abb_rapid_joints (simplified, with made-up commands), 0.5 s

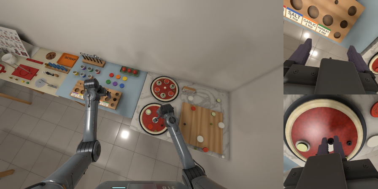R joints -6 2 -14 92 1 -85 53, 378 -160 907, 0 0 -100, -63 -78 0, 17. L joints 14 2 6 84 3 -98 -9, 509 303 1007, 0 0 -100, 0 -100 0, 94. Torso joints 754. Base. Head 0 68. Camera 217 0 1782, 37 0 -93, 0 -100 0
T_ROB_R: MoveAbsJ [-6.4,1.6,-14.4,92.0,0.9,-85.4,52.8], v10, fine, tool0;
T_ROB_R: g_MoveTo 17.1;
T_ROB_L: MoveAbsJ [13.7,1.9,5.9,84.4,2.7,-98.2,-8.8], v10, fine, tool0;
T_ROB_L: g_MoveTo 94.0;
Set_torso [754.0];
Set_base [0.0,0.0,0.0];
Set_head [0.0,68.1];

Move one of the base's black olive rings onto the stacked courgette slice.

T_ROB_R: MoveAbsJ [4.3,-2.6,-25.3,80.2,5.7,-85.1,59.4], v200, fine, tool0;
T_ROB_R: g_MoveTo 16.7;
Set_base [0.0,0.1,0.0];
